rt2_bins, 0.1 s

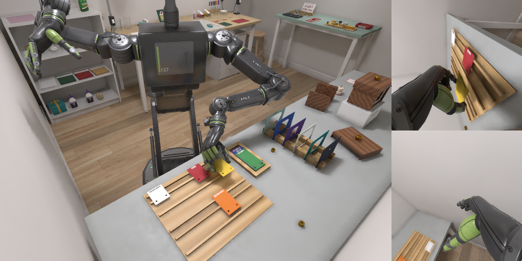R 351 -367 408, 61 47 -64, 56 -82 -7, 96, tips 15 -12 123, 21 106 124, 4 106 125, -13 107 122, -28 104 102. L 513 109 54, 67 35 -65, -46 89 0, 37, tips 14 -10 124, 15 -80 125, 6 -44 70, -10 -41 63, -22 -40 56. Base. Camera 1058 -84 683, -76 14 -63, 18 98 1

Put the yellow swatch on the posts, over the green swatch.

0 128 128 128 128 128 128 0 128 128 128 128 128 128 128 128 128 128 128 128 128 128 128 124 146 128 126 133 127 195 128 128 128 128 128 128 128 128 128 128 128 128 128 128 128 128 128 128
